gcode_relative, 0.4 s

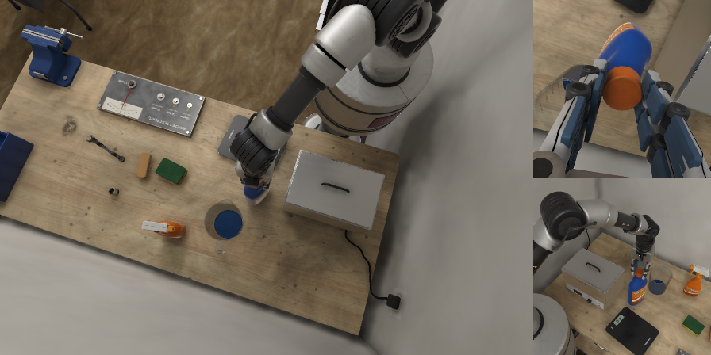R 176 -511 264, -1 -1 -100, 62 78 -1, 37. Camera 350 -570 1108, -19 10 -98, 46 89 0

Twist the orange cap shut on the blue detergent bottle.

G91 G1 X14.9 Y27.2 Z-2.3 A0.4 B-0.3 C15.8 S27.7
